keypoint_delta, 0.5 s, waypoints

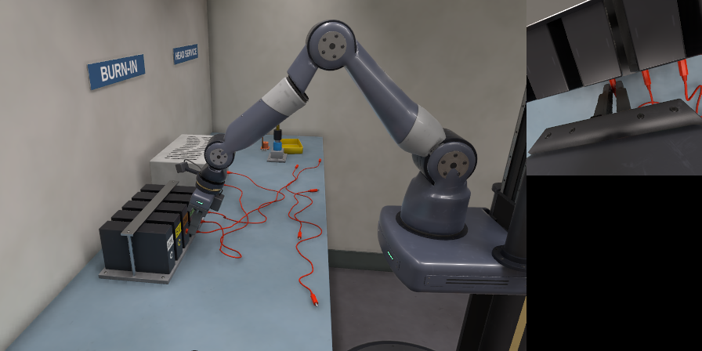R -175 494 885, -35 94 4, 12 0 99, 10. Camera 557, 0 37 93, 100 -1 0

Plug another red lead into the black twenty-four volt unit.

R505502500494497510491497491
